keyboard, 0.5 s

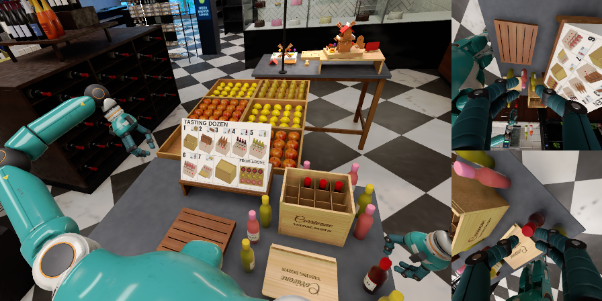R 400 682 319, -16 94 29, 43 33 -84, 26, tips 0 -22 145, 12 21 146, -12 21 147. L -336 475 658, 47 87 -14, 31 -1 95, 26, tips 0 22 146, 12 -21 147, -12 -21 147. Base. Camera 902, -7 61 79, 99 11 0

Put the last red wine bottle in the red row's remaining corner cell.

R> a4 f24 w10 z9 thumb 0 -5 0 index 0 4 0 middle 0 4 0
